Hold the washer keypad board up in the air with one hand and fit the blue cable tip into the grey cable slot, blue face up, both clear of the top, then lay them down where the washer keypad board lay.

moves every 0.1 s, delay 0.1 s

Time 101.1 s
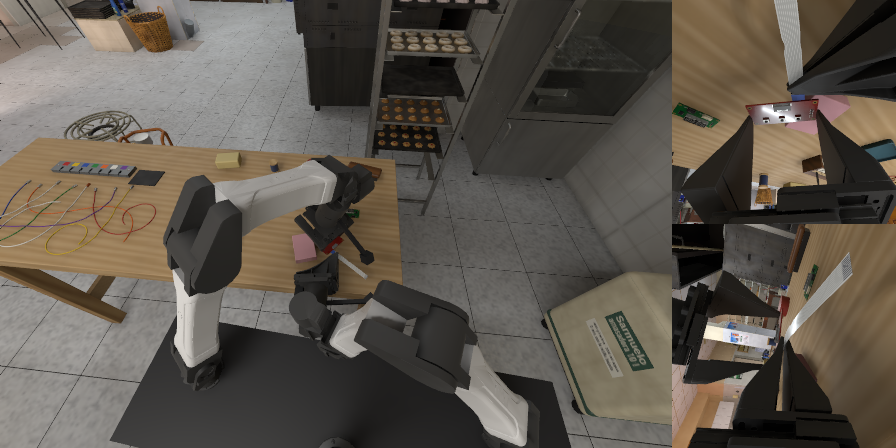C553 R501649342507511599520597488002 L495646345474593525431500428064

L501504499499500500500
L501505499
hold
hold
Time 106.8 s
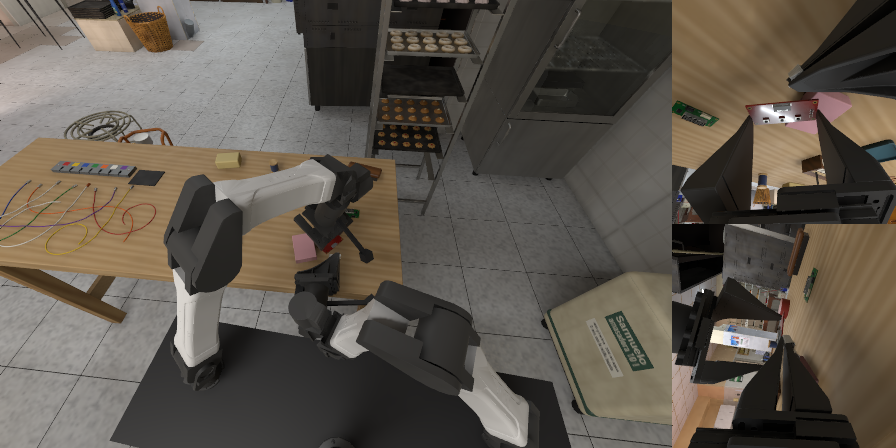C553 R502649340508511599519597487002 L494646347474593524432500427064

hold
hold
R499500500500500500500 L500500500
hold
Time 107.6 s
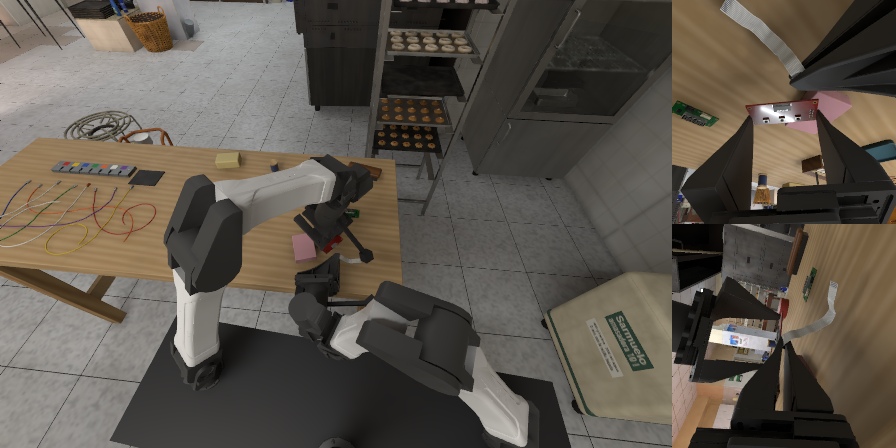C553 R502649341509511599520597487003 L494646346474593524432500427064

hold
R500499500500500500506
hold
hold
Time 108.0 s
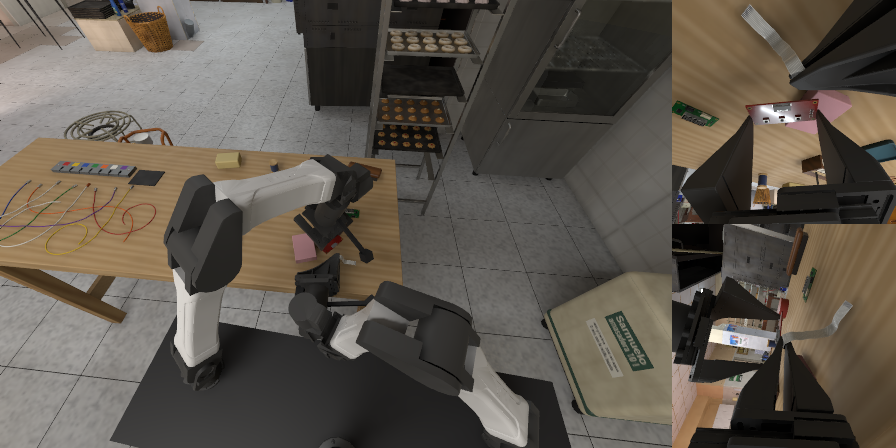C553 R502649341509511599520597487003 L494646346474593524432500427064

hold
hold
hold
hold
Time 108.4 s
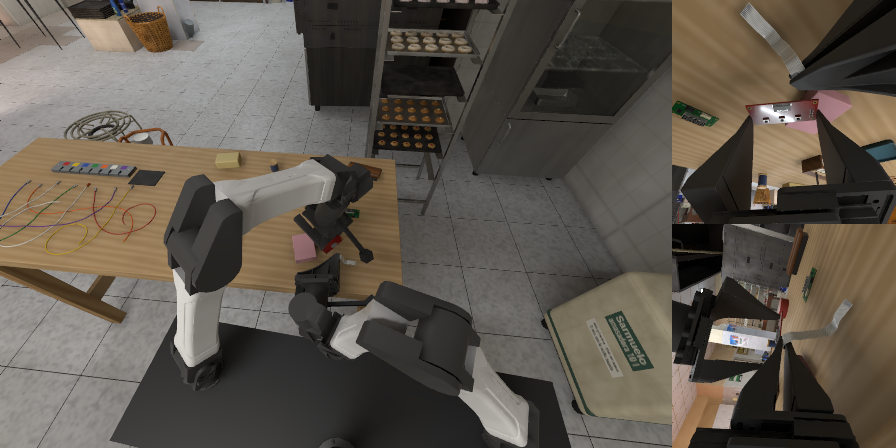C553 R502649341509511599520597487004 L494646346474593524432500427064

hold
hold
R498490493500496503500
R497481486500492507500 L501501501
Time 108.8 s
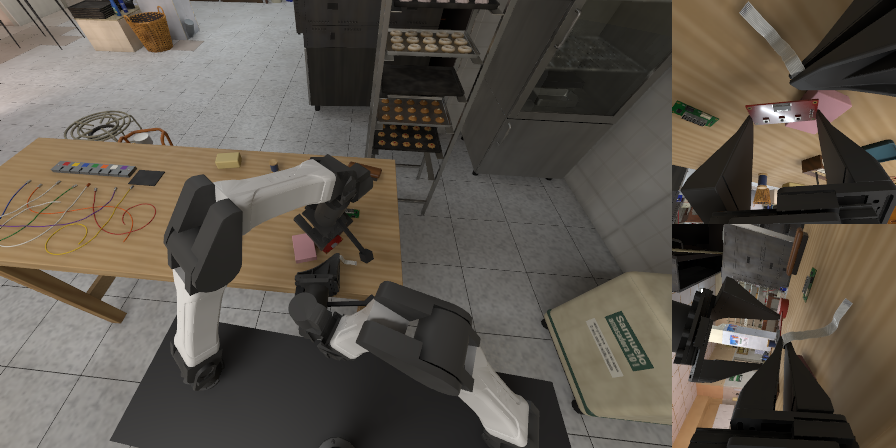C553 R502648340508511599520597487004 L494646346474593524432500427064

R494473480501488510500 L507505507501499501500
R492471477501486512500 L514510513501498503500
R492471476500486512500 L518516519502496505500
R492471476500486512500 L517522519503495506500
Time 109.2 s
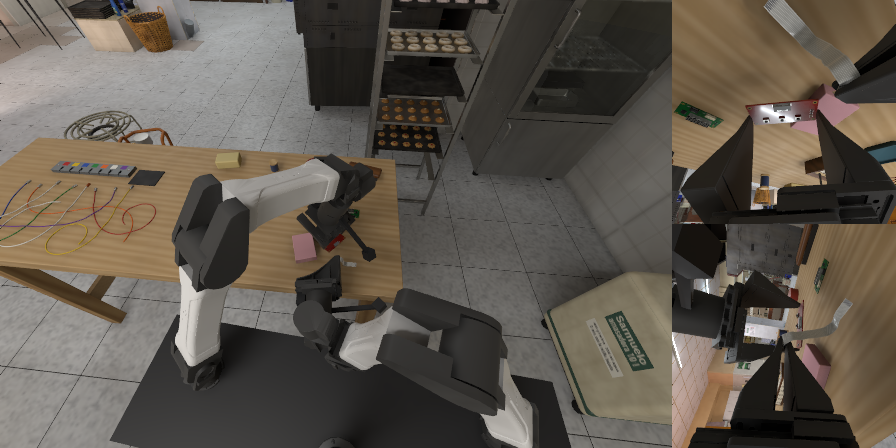C553 R502640334497511599514598489004 L498649350473593525432500426064

R493472476500488512500 L511527515503494508500
R494478478500489510500 L506530510503493508500
R495484482500491507500 L502527507
R496490488 L499521505
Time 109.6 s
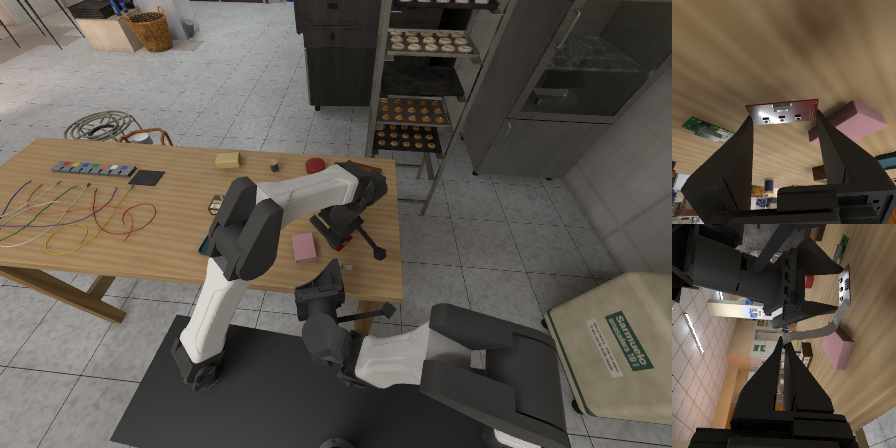C553 R501632327485510598505599491004 L502657353466591525436497423064

R497494493 L498514504
L499511503
L500508503502499501500
hold
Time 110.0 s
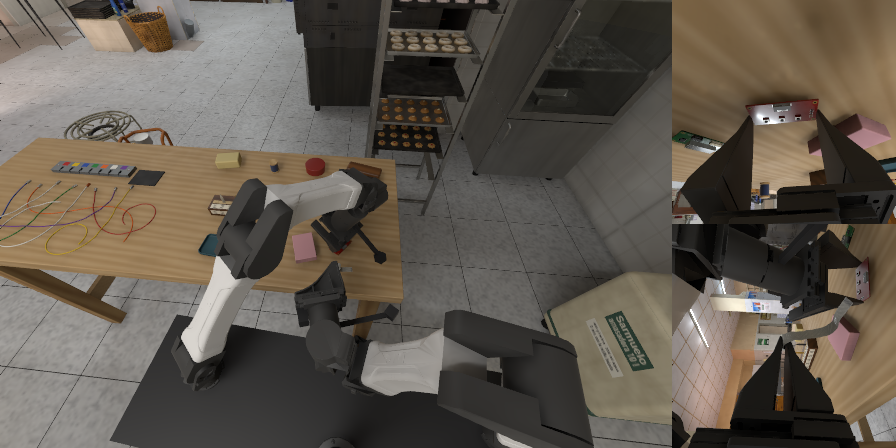C553 R500631325483509598504600491004 L501660353464590525437496422064

hold
hold
R507498495499494502500 L500502503502499500511
R515495492499489502500
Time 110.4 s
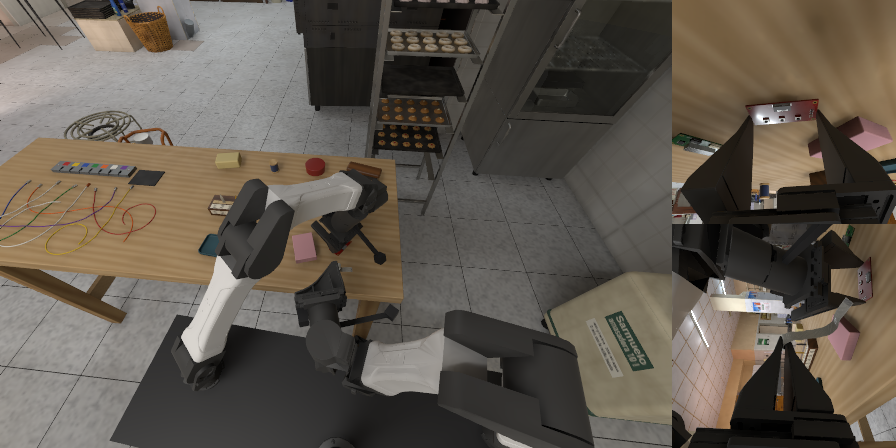C553 R501631325482509598504600491004 L501661353464590525437496422074

R522492489499484502500 L500497503
R522489488500479504500 L500490503501501500500
R520487489501476504500 L498479507501505500500
R518486489501473503500 L494469511501511500500
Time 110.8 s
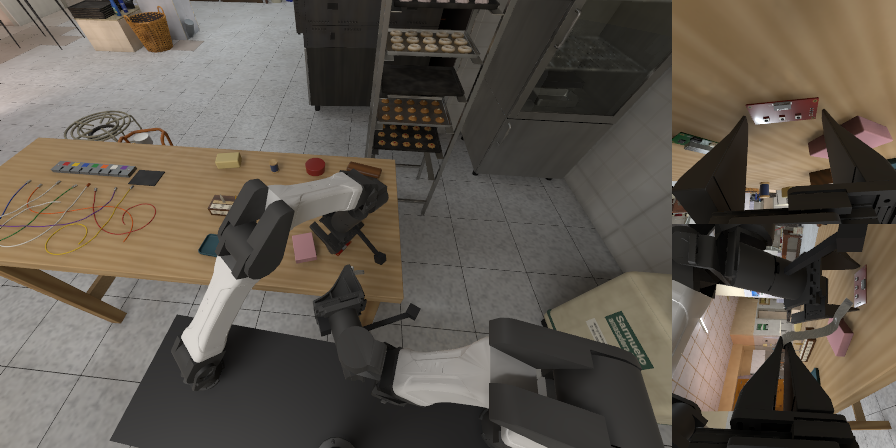C553 R510630322469511594504599490004 L502659354464590526437498422075

R514484489501471503500 L489467513501519500500
R510484489501469503500 L485469514500525501500
R506487490501467502500 L484474515500529502500
R502492490500466500500 L486478516500531501500
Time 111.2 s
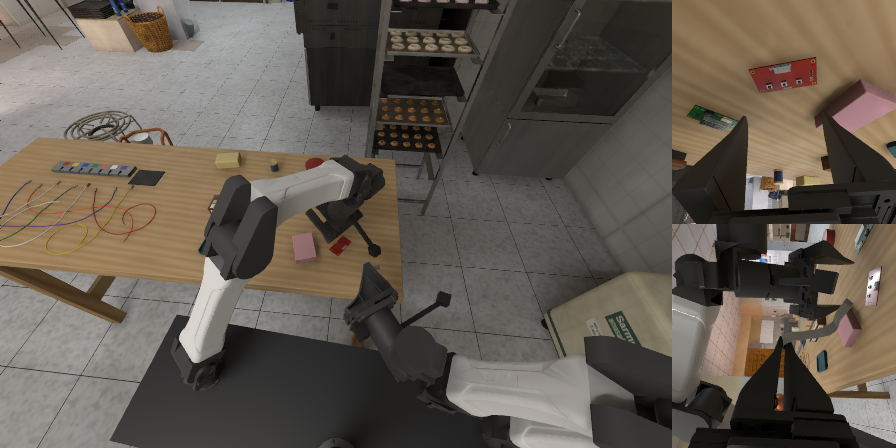C553 R519624321449506586500600493004 L498650357470590531426498433075

R497497491499464498500 L487480518501532501500
R491499490499463497500 L488482518501533500500
R487501490498463496500 L490483517501533499500
R483502490498462497500 L490484517501534499500
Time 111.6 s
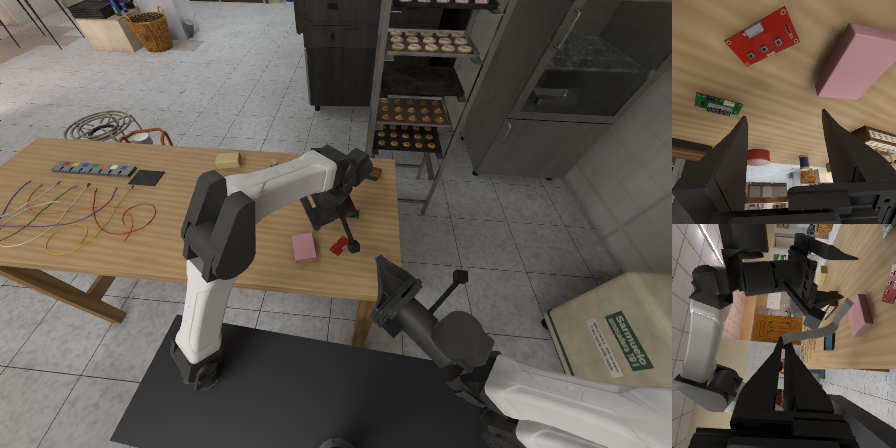C553 R522620322430504571501600495004 L493645362478590538411497455075

R480503490497462497500 L491484516503534499500
R478501491498462498500 L492485515505533499500
R475498492499461500500 L492485513507533499500
R474499493499462500500 L493486513510532499500
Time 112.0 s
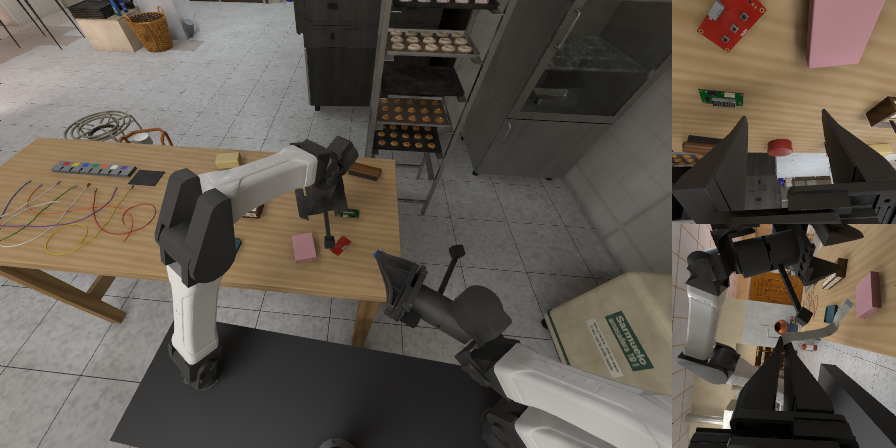C553 R520619324413506549504600494004 L488641365489589544402498481075

R472498494500462501500 L494486512512532499500
R471496495501463501500 L495486512513531498496
R469496496501464502500 L497486511515531497500
R469496498501466502500 L498486510516530496496
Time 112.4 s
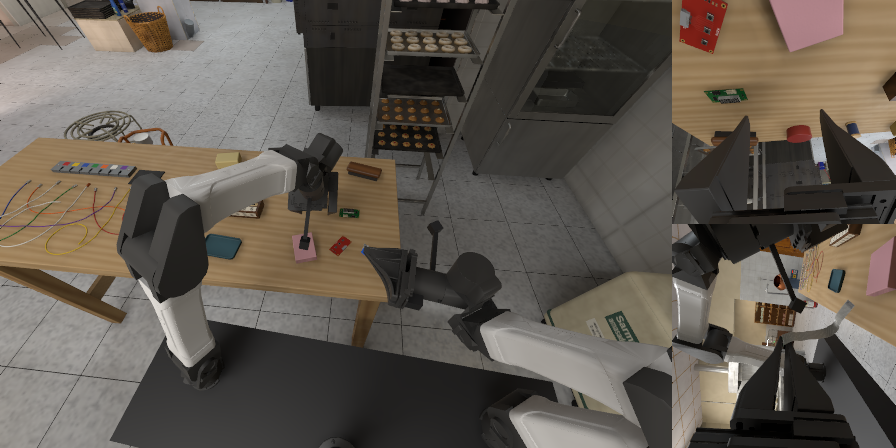C553 R513618327402506521505600495004 L484639365502585552400498506071

R470499498500468502500 L499487508516530495500
R473501497500472501500 L501486507517530494496
R479502496500478501500 L502486505517530493500
R485503494499484500500 L503485503518530492496
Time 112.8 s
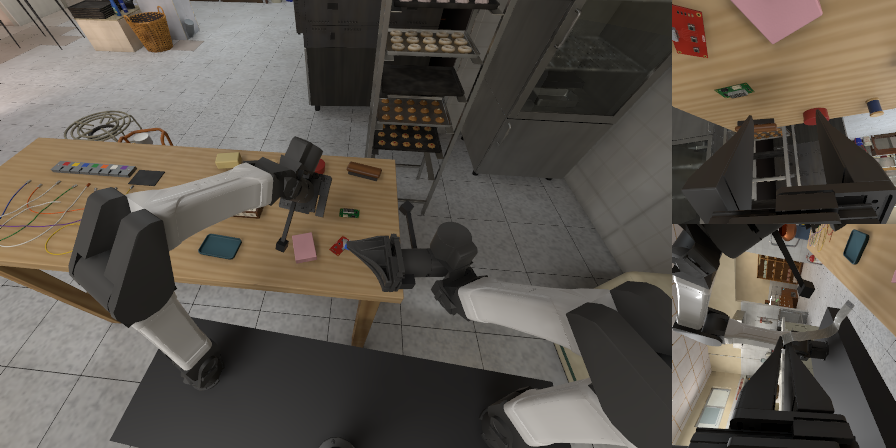C553 R504617329400504495504600497004 L480637365519578559405500530063

R492503494499489500500 L505485500518529491500
L507485498518529490496
L508484495518529489500
L510484493517529489496
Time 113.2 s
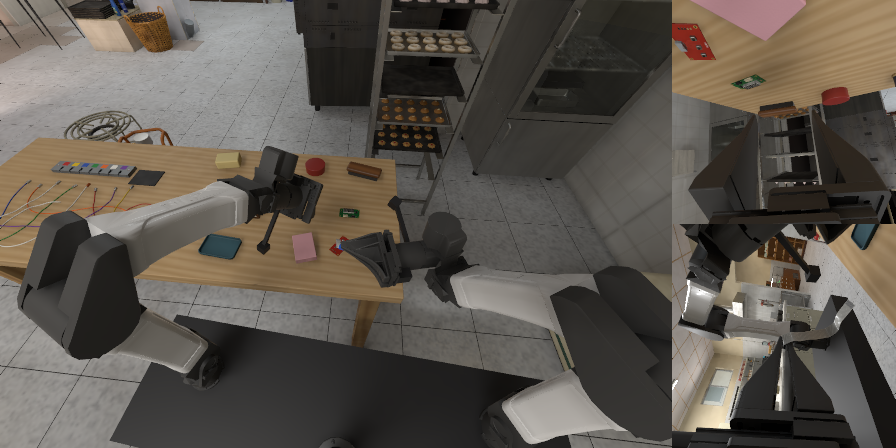C553 R503618328401504488504600497004 L479635362538569562414501552055

L511484490517529488500
L512484487516529487496
L513485484516529486500
L514485481515529485496
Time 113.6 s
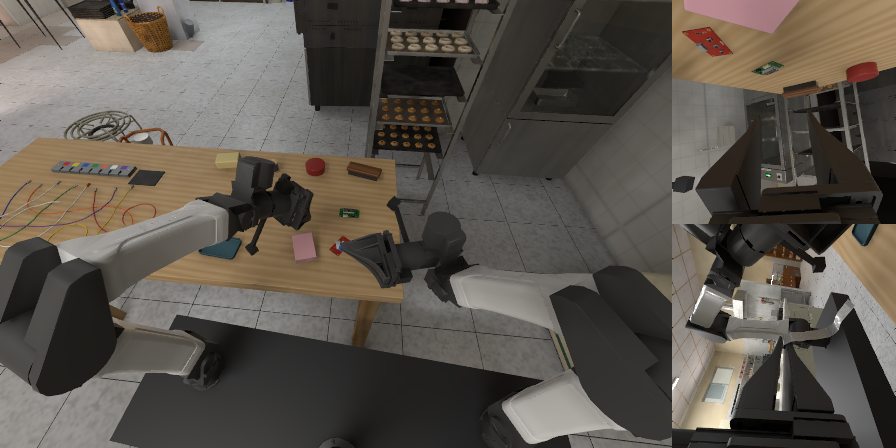C553 R503618328401504487504600497004 L479634358558557558428502570047

L515485478515529484500
L516485475514529484496
L517484473514529483500
L518484471513528482496
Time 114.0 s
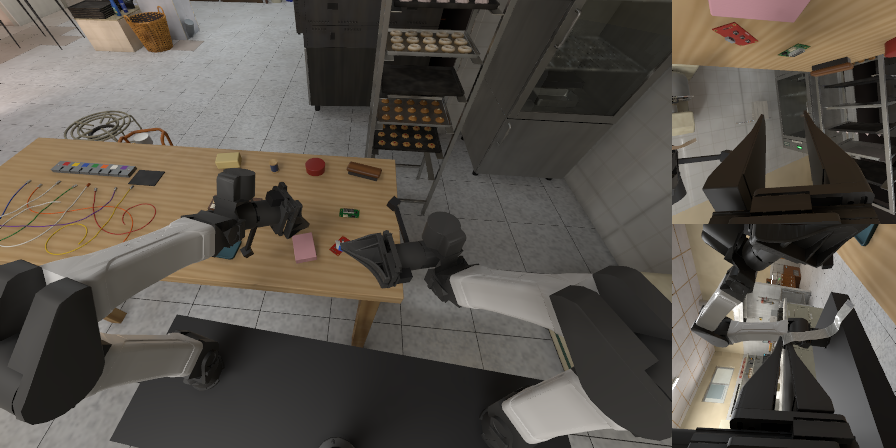C553 R503618328401504487504600497004 L481633352577543547446503584039

L519484469513528481500
L520484467512528481496
L521484466511527480500
L521483465511527480496
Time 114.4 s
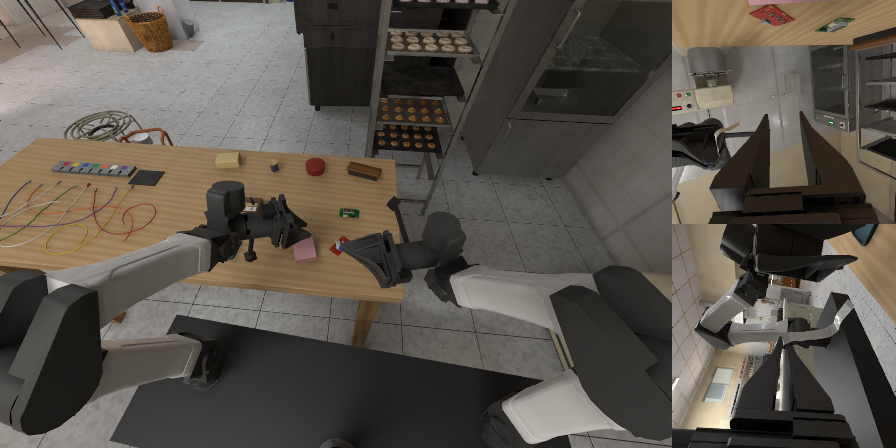C553 R503618328401504487504600497004 L485632343591527531467504594031

L520484466509525480500
L518484468508523481497
L515484474508519485500
L511483481508514488500
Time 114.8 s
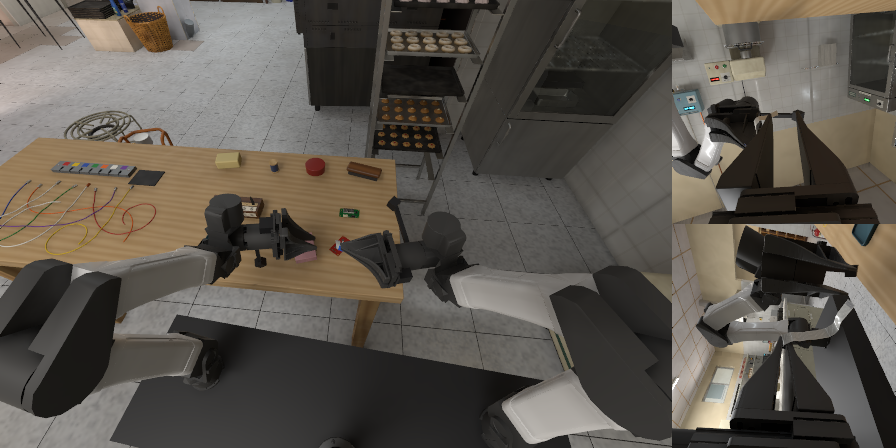C553 R503618328401504487504600497004 L489632333599511512487506599024

L507484488507510492500
hold
hold
hold
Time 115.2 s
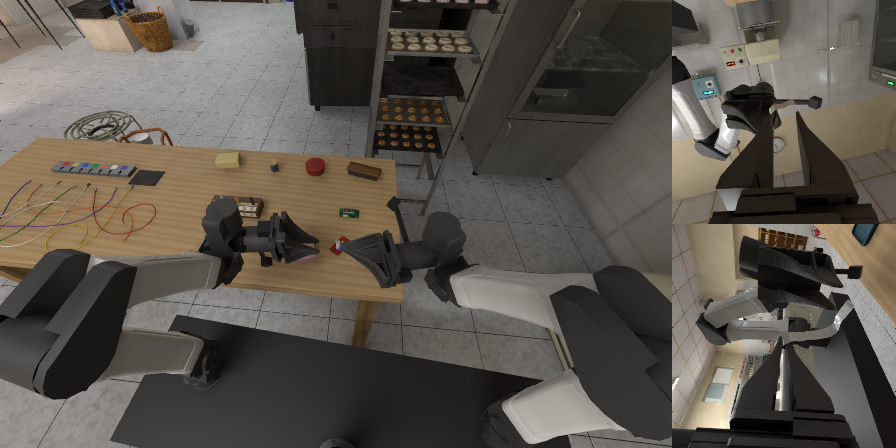C553 R503618328401504487504600497004 L491628331600504505495501600024

L505492495501503499497
L509489491501505499500
L514485489501507499500
L517486488499508500500
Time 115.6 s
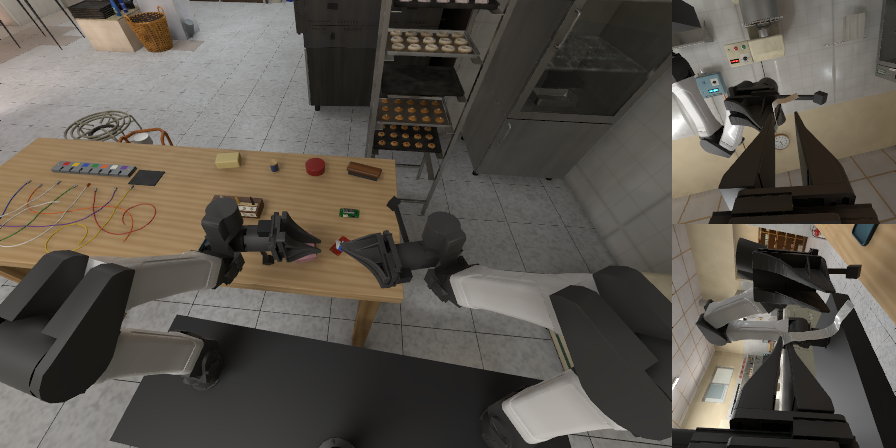C553 R503618328401504487504600497004 L493625329600503502498498600021

L518490490498508501500
L518495492497508501500
L514499494
L510502497497504501500
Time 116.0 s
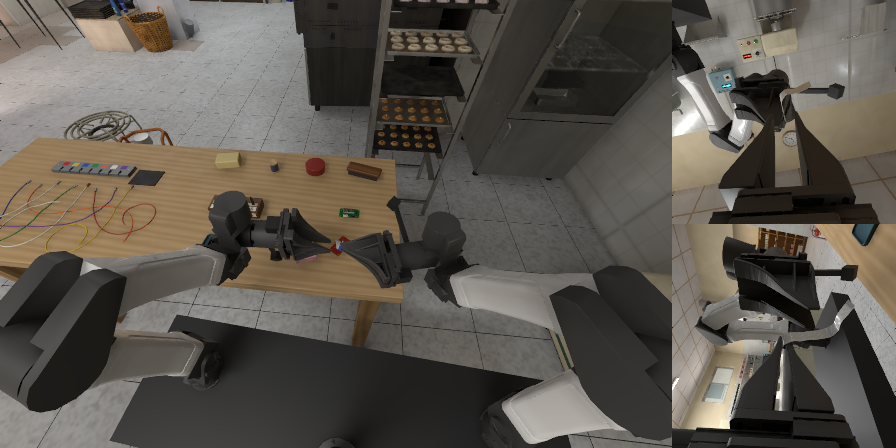C553 R503618328401504487504600497004 L498622327600503494506498600021

L506501498
hold
hold
hold
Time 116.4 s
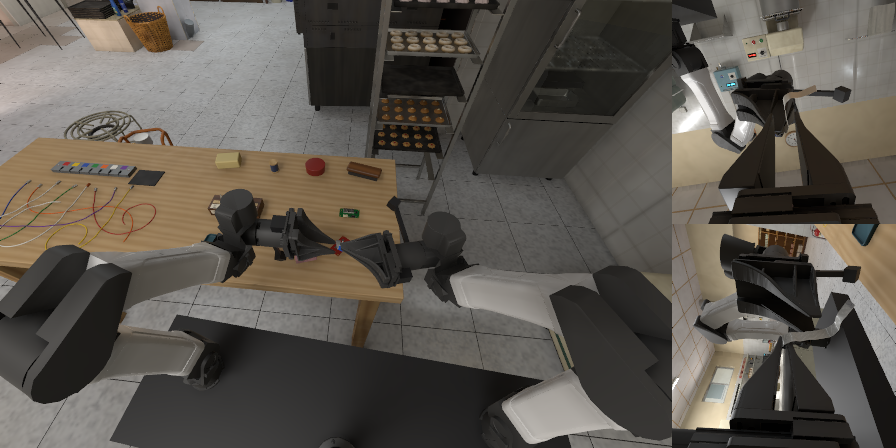C553 R503618328401504487504600497004 L500622327600503492508499600021

hold
hold
R499501498500499500506
hold
